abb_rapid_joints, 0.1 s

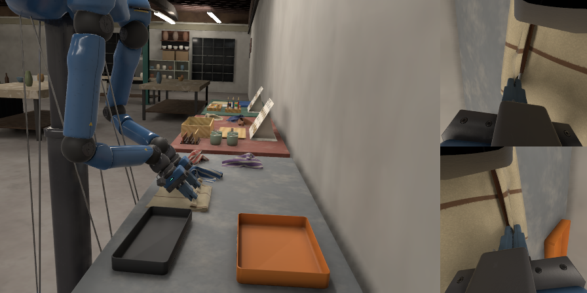R joints -59 -17 99 -43 -62 -17, 359 -12 835, 71 0 -71, 71 0 71, 6. L joints -37 -30 107 -37 -45 -34, 358 124 836, 71 0 -71, -71 0 -71, 2. Torso joints 768. Base. Camera 517 -1359 1342, -4 97 -22, 100 5 4
T_ROB_R: MoveAbsJ [-59.2,-17.3,99.0,-43.3,-62.4,-16.6], vmax, fine, tool0;
T_ROB_R: g_MoveTo 5.8;
T_ROB_L: MoveAbsJ [-36.9,-30.3,107.5,-36.8,-44.9,-34.3], vmax, fine, tool0;
T_ROB_L: g_MoveTo 2.0;
Set_torso [768.2];
Set_base [0.0,0.0,0.0];

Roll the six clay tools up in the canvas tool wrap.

T_ROB_R: MoveAbsJ [-60.4,-17.5,98.1,-43.9,-62.5,-14.8], vmax, fine, tool0;
T_ROB_R: g_MoveTo 4.4;
T_ROB_L: MoveAbsJ [-38.4,-30.6,106.5,-38.6,-44.7,-31.4], vmax, fine, tool0;
T_ROB_L: g_MoveTo 0.0;
Set_base [0.0,0.1,0.0];
